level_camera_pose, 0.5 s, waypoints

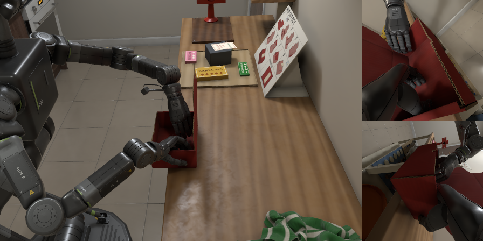R -41 853 957, 67 74 6, 5 -13 99, 12, tips 9 34 123, 21 60 123, 4 61 124, -13 63 122, -28 65 109. L -47 865 1138, 21 97 9, -11 -7 99, 41, tips 16 -18 125, 21 -73 125, 4 -75 126, -12 -76 122, -28 -78 109. Base. Camera 1746, -3 58 81, 100 5 0
R490713489567574506505487599012t500500500i500500500m500500500r500500500l500500500 L488716534521597509489493599041t500500500i500500500m500500500r500500500l500500500 B500500500

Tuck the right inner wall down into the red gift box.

R493711487578562486504518598038t505486502i500513503m500513501r500512500l500511500 L489715532520597510491492599046t500493499i500490501m500502499
